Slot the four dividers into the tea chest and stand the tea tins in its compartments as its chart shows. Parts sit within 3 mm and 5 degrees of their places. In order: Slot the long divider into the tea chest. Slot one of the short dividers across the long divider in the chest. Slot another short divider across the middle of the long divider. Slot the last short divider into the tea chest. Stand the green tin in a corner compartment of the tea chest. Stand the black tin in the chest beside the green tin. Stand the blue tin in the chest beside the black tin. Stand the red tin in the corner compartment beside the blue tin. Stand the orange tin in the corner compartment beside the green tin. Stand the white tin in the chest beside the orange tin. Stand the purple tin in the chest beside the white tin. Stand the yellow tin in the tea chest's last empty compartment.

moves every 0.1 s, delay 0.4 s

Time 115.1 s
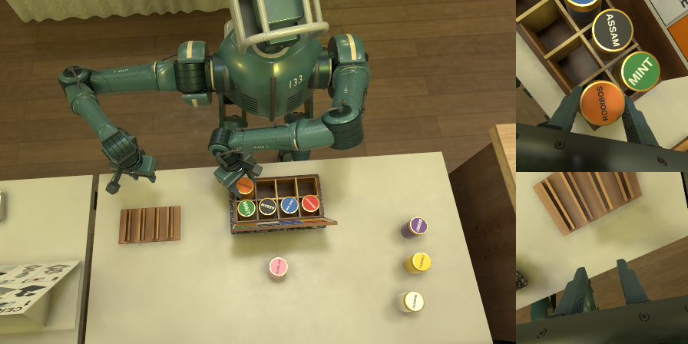C569 R414758342500600500402500518039e371725401 L487769338524594476429500430051e544690347

L500500500500500500510
hold
hold
hold
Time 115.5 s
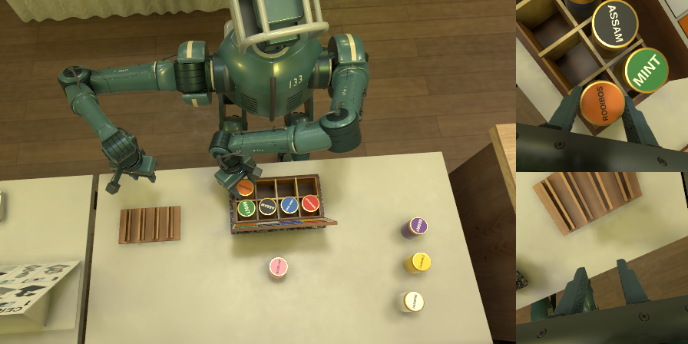C569 R414758342500600500402500518039e371724401 L487772338524594476429500430051e544693346

L501492500
L502477500
L513471499500500500507
L532477497500502500500e534482504
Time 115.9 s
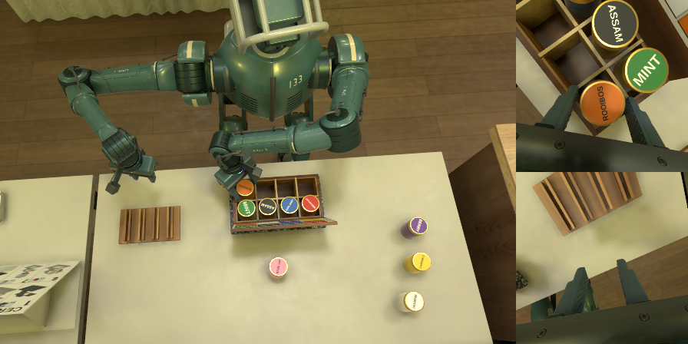C569 R414758342500600500402500518039e371725401 L487772338524594476429500430061e543693346

L546486495500503500513
L551493494500504500500
L552497494500504500503
L552500494500505499500
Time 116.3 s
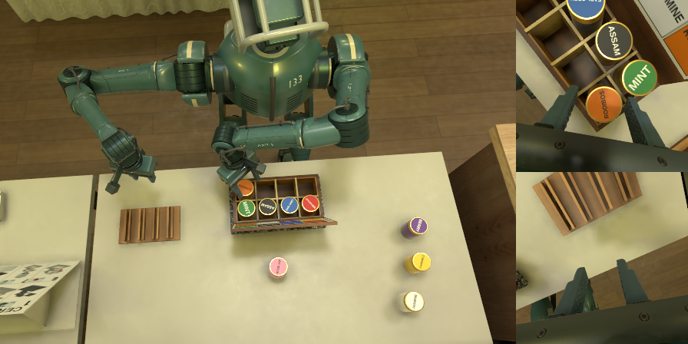C569 R414758342500600500402500518039e371724401 L491763337524594476428500430066e548689347

L553501494500505499500e552500512
L552501494500504499500e552502516
L552501494500504500500e552506519
L552502493500505500500e553510523
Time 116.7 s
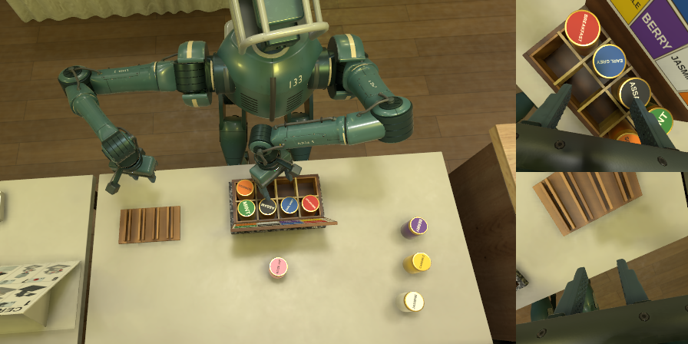C569 R414758342500600500402500518039e371725401 L514760334522594474424500435078e570685348

L552501490500505499500e549513526
L551501486500505499500e545515528
L549501482500504499500
L547502477500504499500
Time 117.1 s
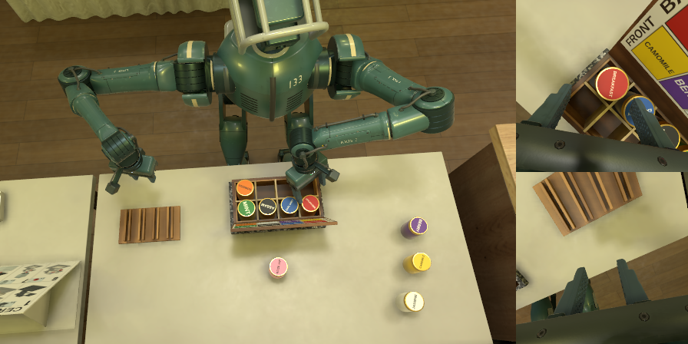C569 R414758342500600500402500518039e371725401 L537761331519594472419499441078e595686355

L544502471501505499500
L540501467500505500500
L536501463500505500500
L532502459500505499500e502506499
